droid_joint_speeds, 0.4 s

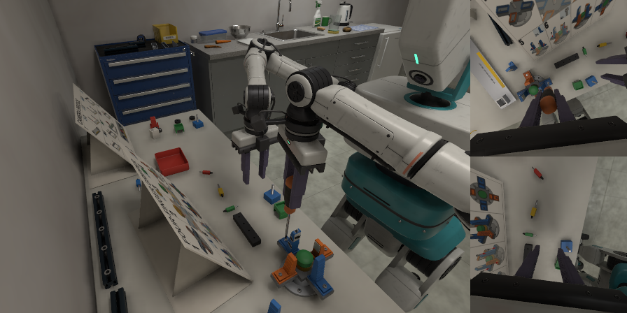R joints 129 58 -120 123 -72 83 151, 371 -253 122, 1 -1 -100, -100 4 -1, 46. L joints 109 3 -81 82 -73 102 -117, 404 -52 217, 0 -1 -100, -32 -95 1, 30. Torso joints 281. Base. Camera 726 263 636, -40 -71 -57, -86 50 -2

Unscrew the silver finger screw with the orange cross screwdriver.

[0.00, 0.00, 0.00, -0.01, 0.00, 0.00, 0.00, 0.64, 0.07, 0.01, -0.15, 0.01, 0.09, -0.12, 0.94, 1.00, -0.001, 0.000, 0.000, 0.000]
